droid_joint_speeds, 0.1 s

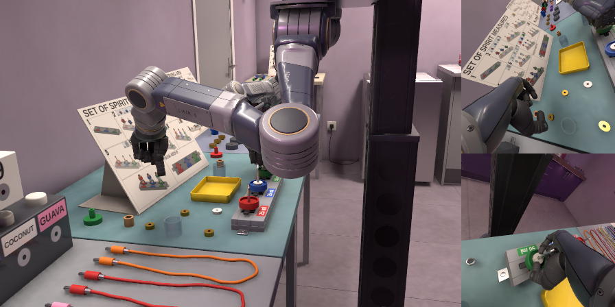R joints 41 46 -103 109 80 -82 -64, 208 -26 51, -7 -7 -100, -72 69 0, 9, tips 18 30 106, 18 63 108, 6 45 63, -10 43 56, -22 41 51. L joints 88 59 -87 107 87 -75 -46, 393 271 132, 0 0 -100, -50 87 0, 17, tips 17 -24 107, 17 -69 108, 6 -43 74, -10 -40 66, -22 -39 60. Torso joints 656. Base. Camera -16 1117 447, 26 -92 -28, -96 -26 -4

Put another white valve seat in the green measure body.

[0.00, 0.00, 0.00, 0.00, 0.00, 0.00, 0.00, 0.92, 0.000, -0.025, 0.010, -0.005, 0.025, 0.010, 0.000, 0.000, 0.000, 0.000, 0.000, 0.000, 0.000, 0.000, 0.000, 0.00, 0.00, 0.00, 0.00, 0.00, 0.00, 0.00, 0.82, 0.000, 0.000, 0.000, 0.000, 0.000, 0.000, 0.000, 0.000, 0.000, 0.000, 0.000, 0.000, 0.000, 0.000, 0.000, 0.000, 0.000, 0.000, 0.00]
